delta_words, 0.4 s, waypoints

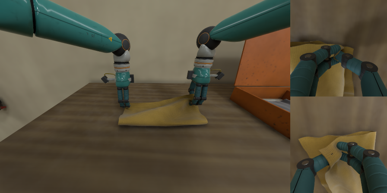R 208 220 363, -1 100 -5, -2 -5 -100, 0, tips 0 -4 142, 12 5 143, -12 5 145. L -85 237 371, 1 100 -5, -1 5 100, 0, tips 0 1 142, 12 -4 146, -12 -3 145. Base. Head 0 28. Camera 271, 0 47 88, 100 0 0

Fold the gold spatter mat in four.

R down 7 away 16 tipaway 0t500515491i500488494m500486492 L left 1 down 2 near 3 tipaway 0t500483489i500517491m500515492 B500499500
